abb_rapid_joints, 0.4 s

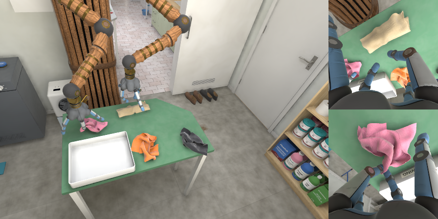R joints -71 58 123 95 -51 -65 -55, 528 -126 919, 0 0 -100, 98 20 0, 0, tips 0 -8 181, 123 0 175, 0 11 181, -115 0 177. L joints 60 64 -129 118 47 -73 5, 440 200 999, 0 0 -100, -34 94 0, 40, tips 0 30 179, 146 0 158, 0 -30 179, -140 0 163. Torso joints 674. Base. Camera 1378 15 1860, -64 30 -70, 34 94 9
T_ROB_R: MoveAbsJ [-70.6,58.5,123.3,95.3,-51.2,-65.2,-54.6], vmax, fine, tool0;
T_ROB_R: g_MoveTo 0.0;
T_ROB_R: Set_thumb [0.0,-8.0,181.2];
T_ROB_R: Set_index [122.7,-0.3,174.9];
T_ROB_R: Set_middle [0.2,11.5,181.3];
T_ROB_R: Set_ring [-115.1,0.1,176.9];
T_ROB_L: MoveAbsJ [59.6,64.0,-129.2,118.1,46.6,-72.9,4.6], vmax, fine, tool0;
T_ROB_L: g_MoveTo 40.2;
T_ROB_L: Set_thumb [0.0,30.1,179.0];
T_ROB_L: Set_index [145.8,0.4,157.8];
T_ROB_L: Set_middle [-0.1,-29.8,178.8];
T_ROB_L: Set_ring [-139.9,0.1,162.8];
Set_torso [674.4];
Set_base [0.0,0.0,0.0];

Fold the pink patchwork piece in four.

T_ROB_R: MoveAbsJ [-70.7,58.8,123.1,95.9,-51.5,-65.8,-54.8], vmax, fine, tool0;
T_ROB_R: Set_thumb [0.0,13.0,168.4];
T_ROB_R: Set_index [128.8,-0.3,170.6];
T_ROB_R: Set_middle [0.1,-17.2,163.2];
T_ROB_R: Set_ring [-115.9,0.1,177.0];
T_ROB_L: g_MoveTo 40.1;
T_ROB_L: Set_index [145.0,0.4,158.7];
T_ROB_L: Set_middle [-0.1,-29.2,178.7];
T_ROB_L: Set_ring [-145.6,0.1,157.2];
